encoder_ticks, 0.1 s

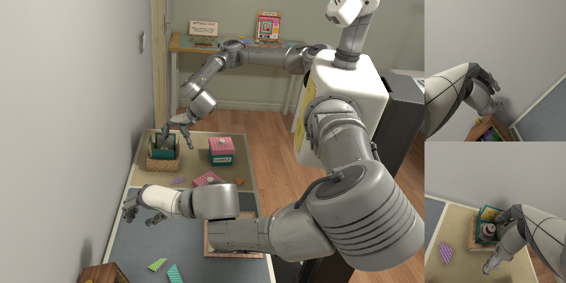R joints 70 43 -76 111 -140 86 -84, 568 -86 126, 0 0 -100, 98 -20 0, 104, tips 9 -10 133, 25 113 135, 6 113 135, -11 113 132. L joints -13 110 -33 134 -35 -41 134, 485 416 248, 47 0 -88, -88 0 -47, 26, tips 15 -30 134, 25 -72 136, 6 -72 135, -11 -72 131. Torso joints 784. Camera 227 918 852, 16 -81 -56, -97 -24 7
2842,2541,1179,3310,456,3028,1097,104,9,-10,133,25,113,135,6,113,135,-11,113,132,1899,3300,1674,3568,1644,1583,3567,26,15,-30,134,25,-72,136,6,-72,135,-11,-72,131,784

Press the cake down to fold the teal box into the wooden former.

2822,2529,1162,3308,427,3022,1113,104,9,-11,133,25,113,135,6,113,136,-11,113,132,1900,3299,1674,3568,1644,1583,3567,26,15,-30,134,25,-71,135,6,-71,135,-11,-72,131,784
